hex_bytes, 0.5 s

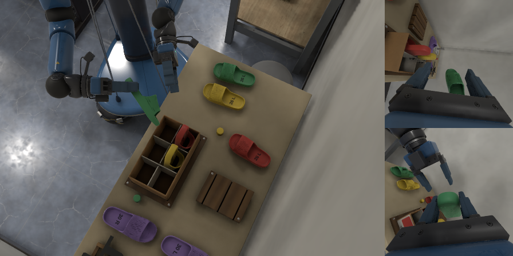R -173 1057 483, 100 8 1, 8 -93 -37, 48. L -62 1096 507, 14 16 -98, -11 -98 -18, 84. Base. Camera 1367, 0 95 32, 100 0 0

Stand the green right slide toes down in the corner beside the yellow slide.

5539178D87CB58FBAC860A106039F09F39B3B491AF800800800
